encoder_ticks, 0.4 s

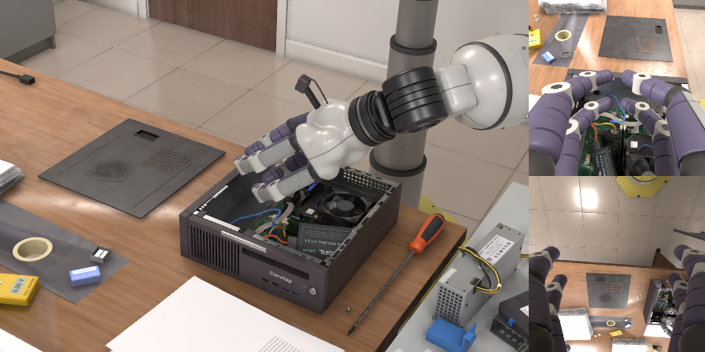R joints 140 28 -120 111 -50 75 146, 549 -157 364, 0 0 -100, -17 99 0, 202, tips 29 -117 235, 29 116 235, -29 116 235, -29 -116 235. L joints 73 32 -68 58 -63 66 -156, 949 188 142, 14 -77 -62, -98 -18 0, 13, tips 30 19 234, 29 -19 235, -29 -19 235, -29 20 235. Torso joints 589. Camera 1924 924 930, -67 -50 -55, -61 79 2
3638,2367,681,3314,1480,2902,3712,202,29,-117,235,29,116,235,-29,116,235,-29,-116,235,2880,2416,1272,2712,1332,2803,278,13,30,19,234,29,-19,235,-29,-19,235,-29,20,235,589

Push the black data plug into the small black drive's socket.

3638,2367,681,3315,1480,2901,3712,202,29,-117,235,29,116,235,-29,116,235,-29,-116,235,2844,2396,1272,2692,1324,2778,247,13,30,19,235,29,-20,235,-29,-20,235,-29,20,235,589
